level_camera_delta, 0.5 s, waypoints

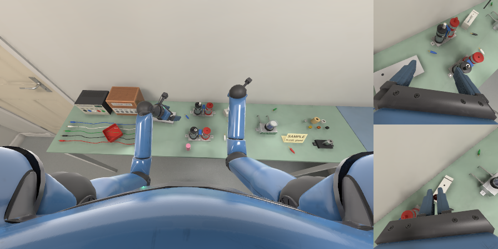R 317 611 557, 35 75 56, 84 1 -54, 13. L -84 635 452, 46 76 45, 70 0 -72, 94. Base. Camera 832, 0 86 51, 100 0 0

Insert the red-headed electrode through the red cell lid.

R376489359499467499487 L500500500 B500500500
